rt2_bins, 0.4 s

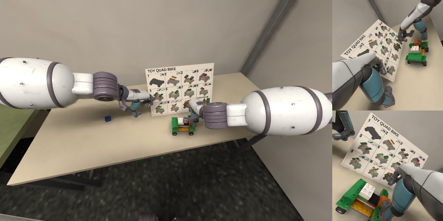R 610 -95 95, 15 2 -99, 98 14 15, 34, tips 25 18 136, 25 90 135, 9 54 93. L 589 169 135, 2 -1 -100, -82 58 -2, 26, tips 24 -26 134, 25 -90 135, 9 -54 93. Base. Head 6 51. Camera 218 8 606, 63 7 -77, 11 -99 0

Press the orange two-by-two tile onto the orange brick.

0 115 125 135 127 140 128 198 127 135 126 128 128 128 128 128 128 128 128 128 128 128 128 200 128 128 128 128 128 128 128 128 128 128 128 128 128 128
